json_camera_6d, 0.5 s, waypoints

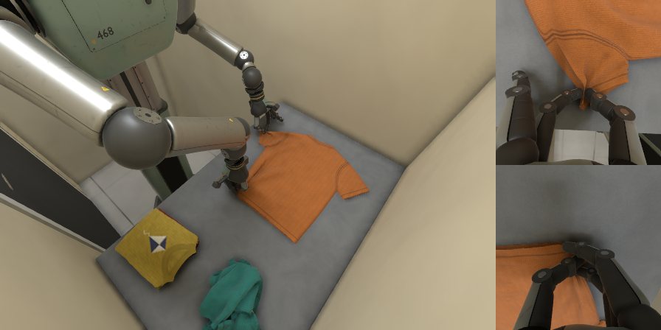R -39 81 877, 1 57 82, -76 -53 38, 0, tips 0 0 140, 23 -13 139, 0 14 148, -23 0 141. L 81 -162 1045, 28 73 63, -66 62 -42, 0, tips 0 18 144, 23 -84 143, 0 1 145, -23 -88 141. Base. Camera 785, -2 -57 -82
{"right": {"position": [-0.039, 0.081, 0.877], "rotation": [-0.653, 0.625, -0.429, -0.757, -0.529, 0.383], "gripper": 0.000, "thumb": [0.000, 0.000, 0.140], "index": [0.023, -0.013, 0.139], "middle": [0.000, 0.014, 0.148], "ring": [-0.023, 0.000, 0.141]}, "left": {"position": [0.081, -0.162, 1.045], "rotation": [0.698, 0.298, -0.651, -0.660, 0.621, -0.424], "gripper": 0.000, "thumb": [0.000, 0.018, 0.144], "index": [0.023, -0.084, 0.143], "middle": [0.000, 0.001, 0.145], "ring": [-0.023, -0.088, 0.141]}, "base": [0.000, 0.000, 0.000]}

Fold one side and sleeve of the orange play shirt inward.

{"right": {"position": [-0.041, 0.078, 0.875], "rotation": [-0.652, 0.624, -0.430, -0.758, -0.530, 0.380], "gripper": 0.000, "thumb": [0.000, 0.019, 0.127], "index": [0.023, -0.013, 0.139], "middle": [0.000, -0.011, 0.138], "ring": [-0.023, -0.002, 0.140]}, "left": {"position": [0.085, -0.168, 1.033], "rotation": [0.688, 0.270, -0.674, -0.660, 0.618, -0.426], "gripper": 0.000, "thumb": [0.000, 0.009, 0.141], "index": [0.023, -0.089, 0.140], "middle": [0.000, 0.011, 0.140], "ring": [-0.023, -0.089, 0.140]}, "base": [0.000, 0.000, 0.000]}
